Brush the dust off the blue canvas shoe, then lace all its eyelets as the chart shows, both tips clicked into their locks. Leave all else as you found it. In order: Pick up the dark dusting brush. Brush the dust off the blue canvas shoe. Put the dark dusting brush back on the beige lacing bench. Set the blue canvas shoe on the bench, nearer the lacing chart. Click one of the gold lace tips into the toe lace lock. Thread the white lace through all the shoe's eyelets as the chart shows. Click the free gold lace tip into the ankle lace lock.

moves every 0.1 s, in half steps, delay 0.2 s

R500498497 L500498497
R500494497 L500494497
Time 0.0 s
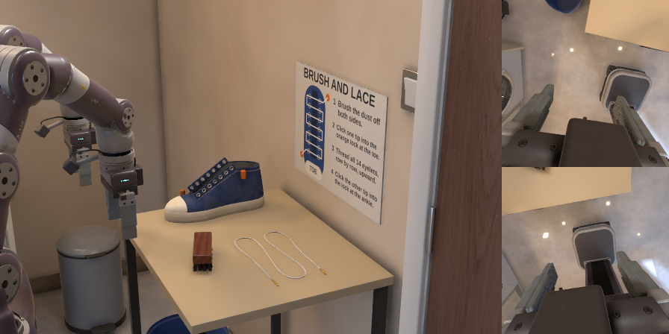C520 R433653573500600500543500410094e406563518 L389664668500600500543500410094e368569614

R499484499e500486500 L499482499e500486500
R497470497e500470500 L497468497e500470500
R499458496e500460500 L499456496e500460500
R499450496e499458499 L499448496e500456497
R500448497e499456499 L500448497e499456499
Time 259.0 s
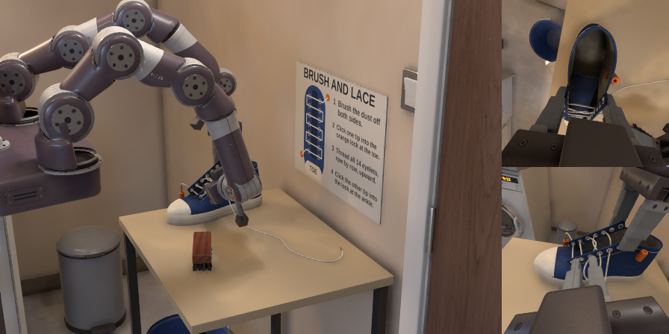C520 R473670671464535587581465547013e466588611 L479667694500600500551500414057e426565684

R508484531
R503494534
R496504532
R496504521
hold
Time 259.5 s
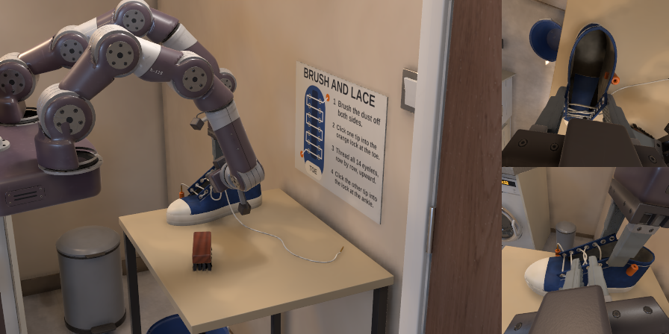C520 R474666678463535586581465548013e465585615 L479667694500600500551500414057e426565684

hold
hold
hold
hold
hold
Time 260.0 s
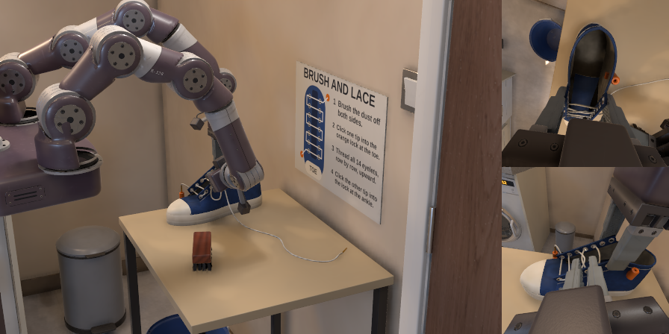C520 R474666680464534587581465548013e464586617 L479667694500600500551500414057e426565684

hold
hold
hold
hold
hold
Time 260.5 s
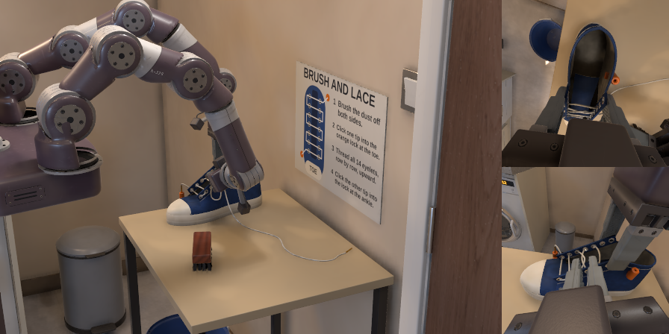C520 R474666680464534587581465548013e464586617 L479667694500600500551500414057e426565684

hold
hold
hold
hold
hold
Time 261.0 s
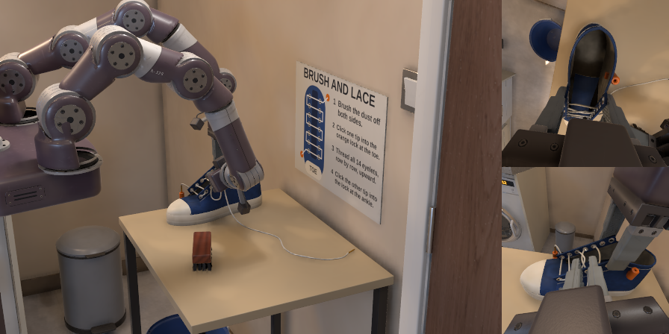C520 R474666680464534587581465548013e464586617 L479667694500600500551500414057e426565684

hold
hold
hold
hold
R501510499500500500497
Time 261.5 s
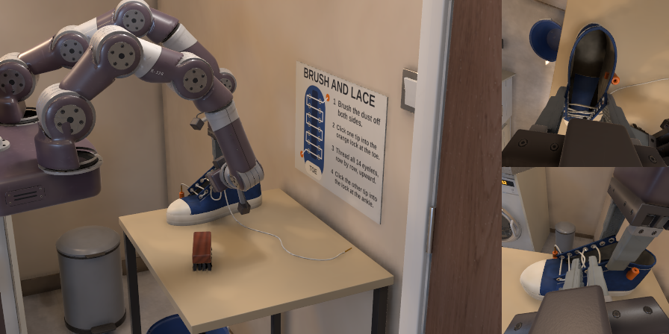C520 R474666680464534587581465548013e464586617 L479667694500600500551500414057e426565684

R504522499
R506526500
R504522501499500499500
R503512500
R500502500
